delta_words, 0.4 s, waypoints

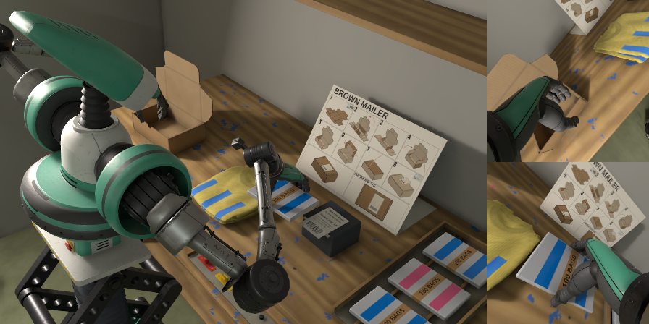R 106 932 1161, -1 100 1, 74 0 68, 96, tips 15 -18 121, 21 110 122, 4 108 124, -13 108 121, -28 102 103. L -298 901 1532, 0 100 -2, -95 -1 -30, 45, tips 15 -17 125, 21 -77 125, 4 -77 125, -13 -78 122, -27 -80 109. Base. Camera 1060, 0 58 82, 100 0 0

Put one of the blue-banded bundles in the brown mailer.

R left 83 away 99 tipaway 0t501541506i499476506m501489501r501495501l500500500 L right 0 tipaway 0 open 1t500500500r500500500l500500500 B500500500
